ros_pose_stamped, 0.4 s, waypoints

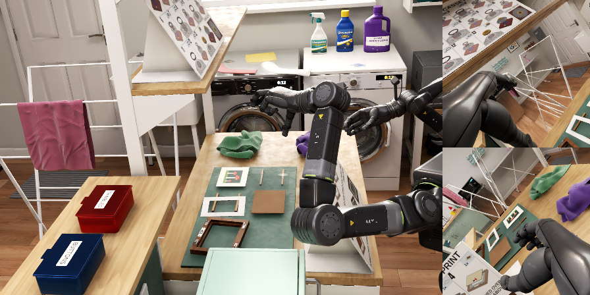R 477 -84 217, -6 96 -26, 98 1 -20, 61, tips 15 8 124, 21 83 125, 4 85 125, -12 85 122, -28 91 108. L 418 384 427, 58 8 -81, -80 -12 -59, 96, tips 15 12 123, 24 -105 124, 6 -106 125, -10 -40 66, -21 -39 60. Base. Camera -524 1303 975, 71 -56 -43, -65 -76 -9
right_pose: {position: {x: 0.4767, y: -0.0843, z: 0.2174}, orientation: {x: -0.599, y: -0.519, z: -0.370, w: 0.485}}
right_gripper: {position: 0.0608}
right_thumb: {thumb_x: 0.0151, thumb_y: 0.0081, thumb_z: 0.1245}
right_index: {index_x: 0.0210, index_y: 0.0832, index_z: 0.1254}
right_middle: {middle_x: 0.0040, middle_y: 0.0847, middle_z: 0.1253}
right_ring: {ring_x: -0.0124, ring_y: 0.0846, ring_z: 0.1217}
right_little: {little_x: -0.0277, little_y: 0.0913, little_z: 0.1085}
left_pose: {position: {x: 0.4182, y: 0.3843, z: 0.4267}, orientation: {x: -0.719, y: 0.622, z: -0.203, w: 0.233}}
left_gripper: {position: 0.0960}
left_thumb: {thumb_x: 0.0150, thumb_y: 0.0123, thumb_z: 0.1230}
left_index: {index_x: 0.0237, index_y: -0.1054, index_z: 0.1243}
left_middle: {middle_x: 0.0059, middle_y: -0.1061, middle_z: 0.1253}
left_ring: {ring_x: -0.0102, ring_y: -0.0402, ring_z: 0.0659}
left_little: {little_x: -0.0214, little_y: -0.0390, little_z: 0.0597}
base: {forward: 0.0000, left: 0.0000, turn_left: 0.000}

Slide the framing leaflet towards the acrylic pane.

right_pose: {position: {x: 0.4691, y: -0.0363, z: 0.1302}, orientation: {x: -0.531, y: -0.564, z: -0.188, w: 0.604}}
right_gripper: {position: 0.0442}
right_thumb: {thumb_x: 0.0151, thumb_y: 0.0161, thumb_z: 0.1244}
right_index: {index_x: 0.0210, index_y: 0.0745, index_z: 0.1254}
right_middle: {middle_x: 0.0040, middle_y: 0.0745, middle_z: 0.1253}
right_ring: {ring_x: -0.0124, ring_y: 0.0758, ring_z: 0.1217}
right_little: {little_x: -0.0276, little_y: 0.0813, little_z: 0.1091}
left_pose: {position: {x: 0.4186, y: 0.3844, z: 0.4265}, orientation: {x: -0.719, y: 0.622, z: -0.203, w: 0.233}}
left_thumb: {thumb_x: 0.0150, thumb_y: 0.0119, thumb_z: 0.1231}
left_middle: {middle_x: 0.0055, middle_y: -0.1062, middle_z: 0.1253}
left_ring: {ring_x: -0.0102, ring_y: -0.0399, ring_z: 0.0659}
left_little: {little_x: -0.0211, little_y: -0.0388, little_z: 0.0596}
base: {forward: 0.0000, left: -0.0001, turn_left: 0.000}
